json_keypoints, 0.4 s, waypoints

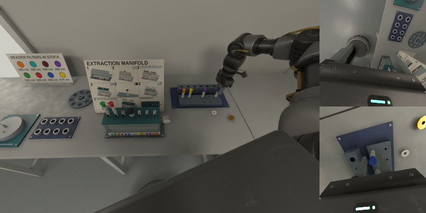R 503 -574 77, 0 0 -100, -94 34 0, 33. L 420 419 381, -1 0 -100, 92 -39 0, 110. Base. Head -21 52. Camera 120 -27 621, 57 -22 -79, -36 -93 0
{"right": {"points": [503.5, -573.4, 196.7, 528.1, -582.6, 76.6, 478.3, -564.5, 76.8]}, "left": {"points": [420.6, 419.9, 500.6, 479.9, 394.2, 380.4, 360.1, 444.7, 380.8]}, "base": [0.0, 0.0, 0.000], "head": [-0.370, 0.907]}

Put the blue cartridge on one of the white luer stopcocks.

{"right": {"points": [503.1, -573.1, 196.7, 520.4, -579.7, 76.9, 486.9, -567.5, 76.6]}, "left": {"points": [420.8, 419.9, 500.4, 480.0, 394.2, 380.2, 360.2, 444.7, 380.6]}, "head": [-0.369, 0.906]}
